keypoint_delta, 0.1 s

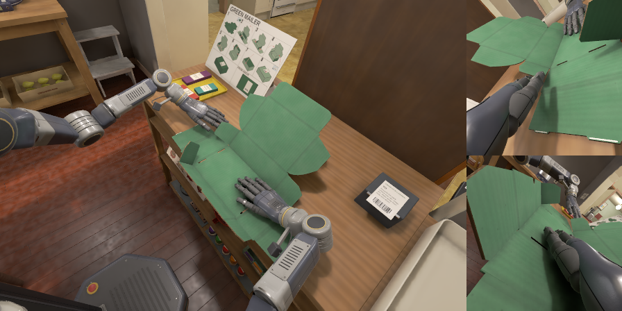R 118 670 319, -21 94 27, -60 -34 73, 30, tips 55 104 74, 27 143 97, 4 154 101, -18 145 98, -40 123 85. L -76 638 644, 26 96 -9, -91 27 32, 29, tips 55 -104 74, 26 -143 98, 4 -153 102, -17 -145 98, -40 -123 85. Base. Camera 1485, 6 77 63, 100 -7 0

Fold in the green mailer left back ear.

R497511502499499497515513477t500500500i500493507m503481516r500498502l500500500 L492484485485501505492503496t500500500i501499499m500500500r500500500 B500500500
